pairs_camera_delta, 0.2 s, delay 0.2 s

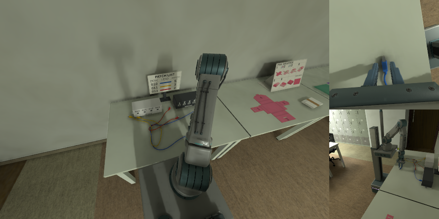R 222 196 856, 8 65 76, 5 76 -65, 26. Base. Camera 813, 0 -65 -76

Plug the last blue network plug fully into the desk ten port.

position x=+4 y=+14 z=+18 rotation rx=-0.1 ry=-1.6 rz=-1.8 | base forward=+0 left=+0 turn_left=+0.0
